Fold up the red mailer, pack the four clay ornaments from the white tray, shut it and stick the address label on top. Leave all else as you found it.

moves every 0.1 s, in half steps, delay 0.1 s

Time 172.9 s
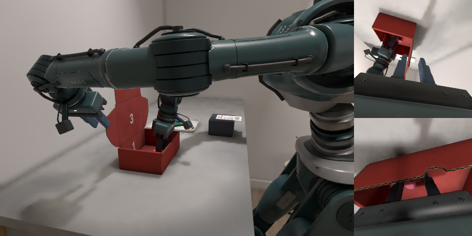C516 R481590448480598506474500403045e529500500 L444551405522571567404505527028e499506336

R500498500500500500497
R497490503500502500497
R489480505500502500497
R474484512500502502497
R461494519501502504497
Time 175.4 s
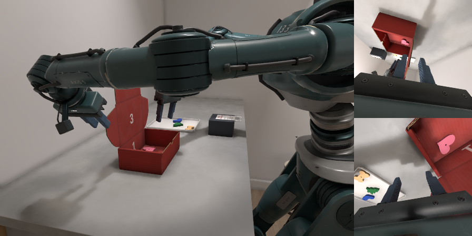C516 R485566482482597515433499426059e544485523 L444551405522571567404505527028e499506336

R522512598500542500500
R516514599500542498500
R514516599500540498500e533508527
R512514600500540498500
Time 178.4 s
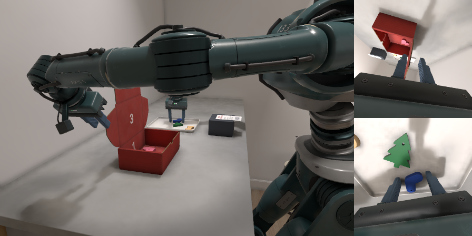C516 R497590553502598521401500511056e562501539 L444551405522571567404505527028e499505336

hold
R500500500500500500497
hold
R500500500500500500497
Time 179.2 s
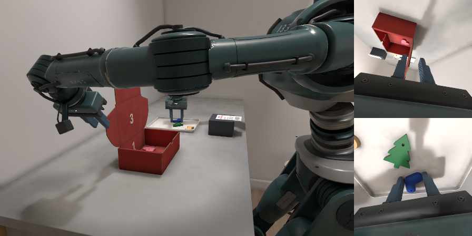C516 R497590552502598521401500511044e563501539 L444551405522571567404505527028e499505336

hold
R500500500500500500497
hold
R500500500500500500497
R500500500500500500497
R500500500500500500497
R500500500500500500497
R500500500500500500497
R500496500500500500497
R500470498500500500497
R498444492500498500497
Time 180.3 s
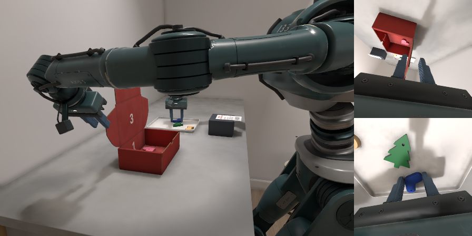C516 R497589552502598521401500511042e563501539 L444551405522571567404505527028e499505336

R493444469500490500497
R491458441500482500497
R486472417500476500497e488474492
R484480403500472500497
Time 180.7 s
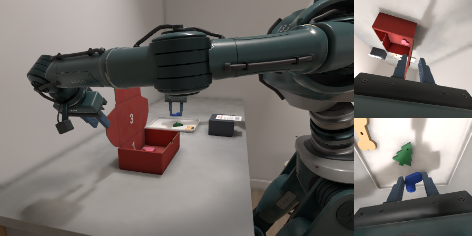C516 R495579545500598521400499503042e565496540 L444551405522571567404505527028e499505336

R483484397500472500497
R484486399500472500497
R484484399500472500497
R484484399500472500497e463488473
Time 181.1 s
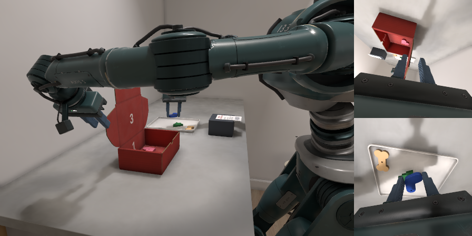C516 R492575524496598521402499482042e560493537 L444551405522571567404505527028e499505336

R484484399500470500497e458484466
R483484397500470500497e457484463
R485486399500472500497
R484484399500472500497
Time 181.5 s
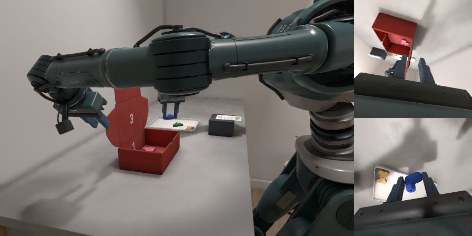C516 R488571501491598520408500461042e551490530 L444551405522571567404505527028e499505336

R484484399500470500497
R484486399500472500497e458492450
R480488400498472500497e456492442
R476488401498470500500
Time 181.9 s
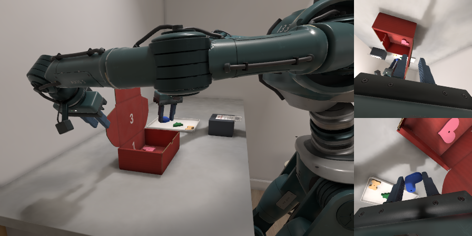C516 R485568479487597518419500442042e541488520 L444551405522571567404505527028e499505336

R470490402500470500497
R464494404500472500497
R460498404500472500497e462512422
R460498404500472502497e468506419
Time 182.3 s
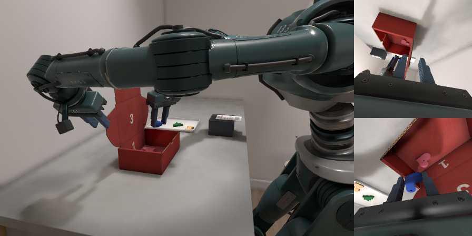C516 R478566457484598515434500425042e532489505 L444551405522571567404505527028e499505336

R460496402498472502497
R463498410498474500497
R478500446500484500497
R492500483500494502497
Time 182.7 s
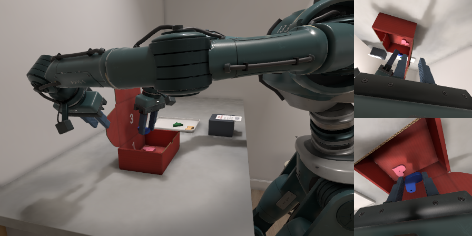C516 R470565436481598511451500413042e526492487 L444551405522571567404505527028e499505336

hold
hold
hold
R500500500500500500497
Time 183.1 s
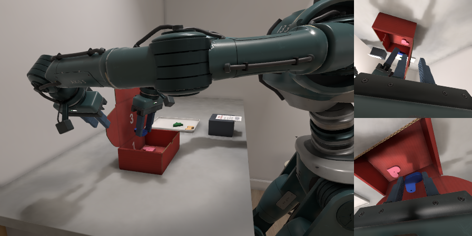C516 R469565434480597511453500412042e525493485 L444551405522571567404505527028e499505336

R500522500500500500497
R500562500500500500497
R500592498500500500497e496550482
R502596498500500500497e498552480
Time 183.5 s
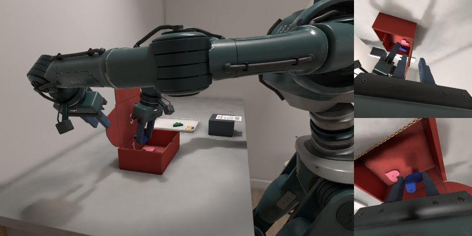C516 R469574434480597511453500412042e525497485 L444551405522571567404505527028e499505336

R502576500500500500497e501542485
R502552500500500500497
R498528502500500500511
R500510500
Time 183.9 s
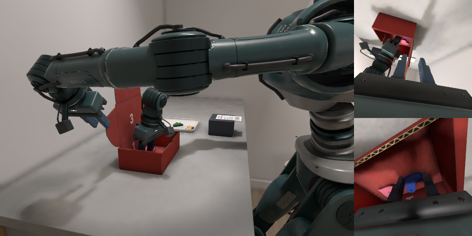C516 R469589434480597511453500412042e525506481 L444551405522571567404505527028e499505336

hold
hold
R500474500
R498430500
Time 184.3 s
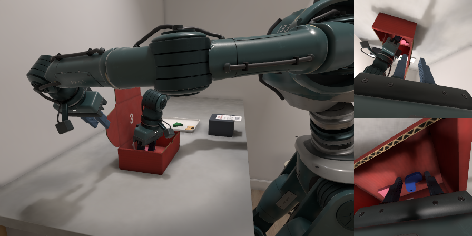C516 R469589434480597511453500411053e525507481 L444551405522571567404505527028e499505336

R498398500
R500390500e502434516
R506416525500500500518e508444535
R515462568500502500500e517462566
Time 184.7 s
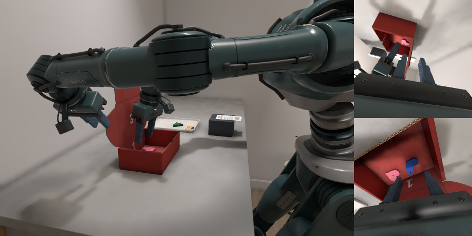C516 R469568434480597510454500411053e525496485 L444551405522571567404505527028e499505336

R522494600
R524502607500502498500
R524504605
R525504601500502500500e543490581
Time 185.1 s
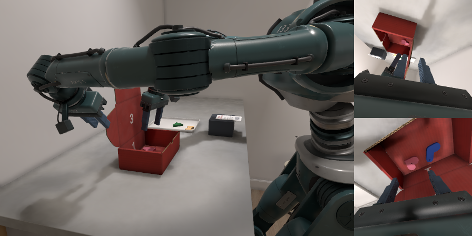C516 R474566455480597510452500412071e530490502 L444551405522571567404505527028e499505336

R527506603e545488574
R530508604500502498500
R533510601500504498500
R535514601
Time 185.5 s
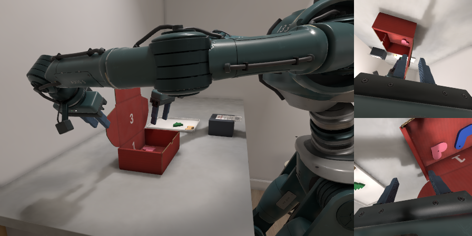C516 R480567478481598510451499413071e541489519 L444551405522571567404505527028e499505336

R534514599502502500500
R535514601e564502555
R535514601500502498500e562500548
R535514601e563506543
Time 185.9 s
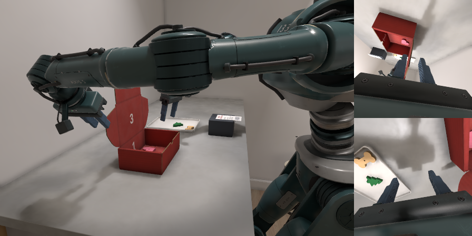C516 R487570500481598511450500414071e554490533 L444551405522571567404505527028e499505336

R535514601500504500500e564508539
R535514601
R534514599502502500500
R535514601
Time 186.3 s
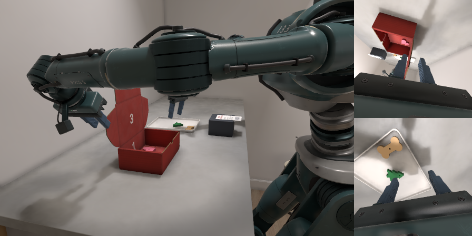C516 R494573520482598510448499415071e569492542 L444551405522571567404505527028e499506336

R526510578500502500500
R512504536
hold
R500500498
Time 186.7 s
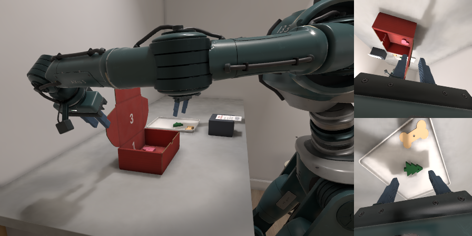C516 R500575536482598511447499415071e578494546 L444551405522571567404505527028e499506336

hold
hold
R493528504500514498500e478502493
R488554509500526498500
R488558509502524500500
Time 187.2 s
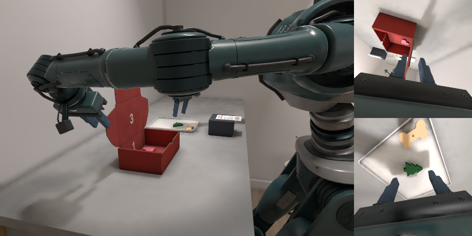C516 R499577536483598511444500417071e576495545 L444551405522571567404505527028e499505336

R493546506500516502500
R498536502500508500500
R498528500
R498518500
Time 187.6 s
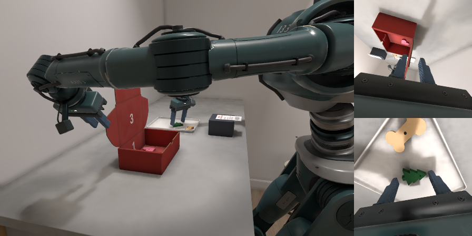C516 R497587537484598514433500425071e571499543 L444551405522571567404505527028e499505336

R500506500
hold
hold
R500502498
R500500498500500500497
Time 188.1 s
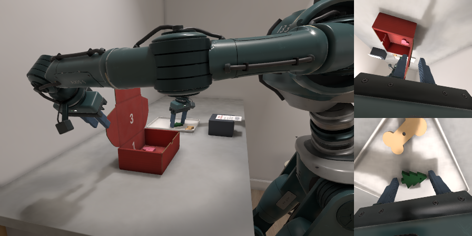C516 R497590537485598514433500426071e570500543 L444551405522571567404505527028e499505336

R500498498
R500498500500500500497
hold
R500500500500500500497
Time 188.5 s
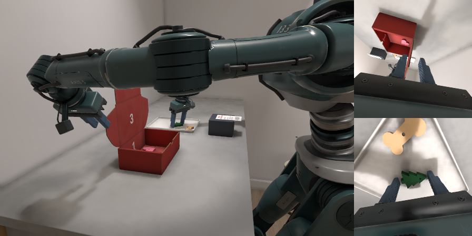C516 R497590537485598514433500426066e570500543 L444551405522571567404505527028e499506336

hold
R500500500500500500497
hold
R500500500500500500497
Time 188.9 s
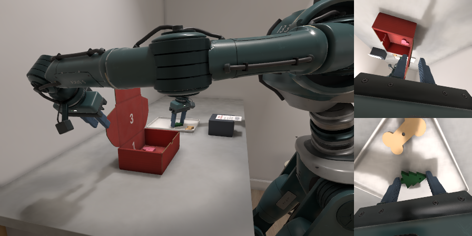C516 R497590537485598514433500426060e570500543 L444551405522571567404505527028e499505336

hold
R500500500500500500497
hold
R500500500500500500497
R500500500500500500497
R500500500500500500497
R500500500500500500497
R500500500500500500497
R500494500500500500497
R500468498500500500497
R498442490500498500497e511470504
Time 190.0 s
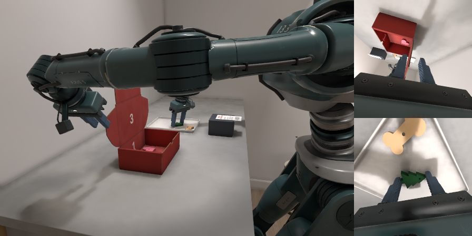C516 R497589537485598514433500426057e570499543 L444551405522571567404505527028e499505336

R492444465500496500497
R488458437500492500500
R481470414500488500500
R478478402500486500500
